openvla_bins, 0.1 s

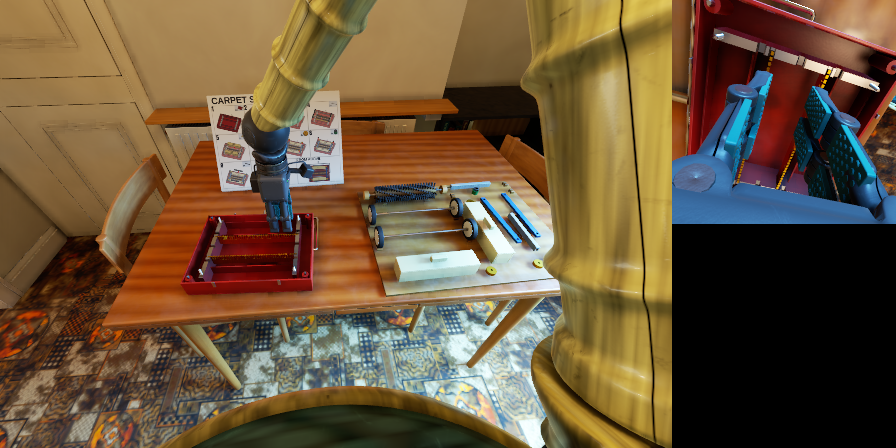R -133 -12 684, -1 71 70, 5 70 -71, 33. Base. Head -8 44. Camera 1372, 0 -71 -70

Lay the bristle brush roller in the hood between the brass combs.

144 120 135 128 128 126 88 128 128 128 128 128
